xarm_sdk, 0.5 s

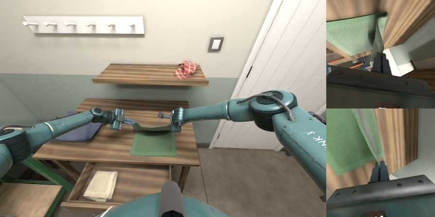R 608 -30 894, 52 10 -85, 85 1 53, 3. L 610 216 900, 38 -68 -62, 85 1 52, 2. Base. Head 3 40. Camera 114 4 1435, 76 4 -64, 5 -100 0
right.set_servo_cartesian([608.2, -29.7, 894.4, 148.1, -4.8, 93.5])
right.set_gripper_position(21)
left.set_servo_cartesian([610.2, 216.0, 899.6, 140.0, 36.0, 64.2])
left.set_gripper_position(19)
base.move(0.0, 0.0, 0.0)
head.move(3.0, 40.1)

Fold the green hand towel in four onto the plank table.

right.set_servo_cartesian([565.6, -30.8, 856.7, 145.4, -4.8, 93.8])
right.set_gripper_position(0)
left.set_servo_cartesian([565.9, 214.8, 861.3, 136.8, 35.0, 62.4])
left.set_gripper_position(0)
